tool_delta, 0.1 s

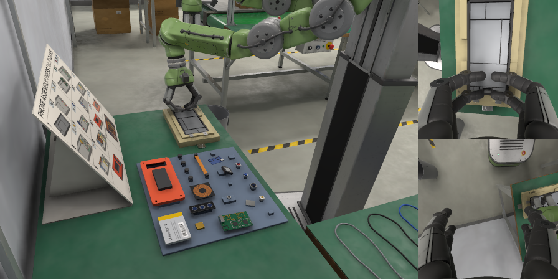R -52 324 1182, 0 100 0, 12 0 -99, 126, tips 18 -74 147, 18 74 147, -18 74 147, -18 -74 147. L -62 513 961, 16 96 -22, -93 8 -35, 7, tips 18 11 129, 18 -12 130, -18 -14 131, -18 12 130. Camera 537, 2 54 84, 100 -5 0

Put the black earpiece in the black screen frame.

R500500500500500500500 L501499502493492499500t500501500i500500500m500503499r500499500
